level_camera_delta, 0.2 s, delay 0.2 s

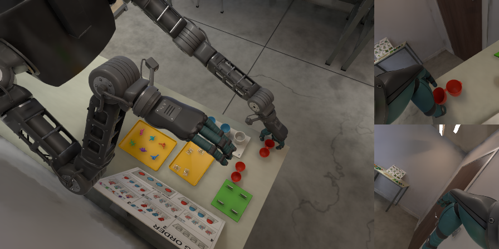R 7 474 195, 43 87 -26, 74 -50 -46, 96, tips 15 -12 123, 21 106 124, 4 106 125, -13 107 122. L 278 959 387, -6 99 -10, -82 0 57, 35, tips 15 -12 124, 15 -81 125, 6 -44 74, -10 -40 66. Base. Camera 995, -6 89 45, 100 7 0

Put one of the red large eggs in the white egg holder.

Rt500500500 L500500500500500500492t500494500i500505500m500500500r500500500 B500500500
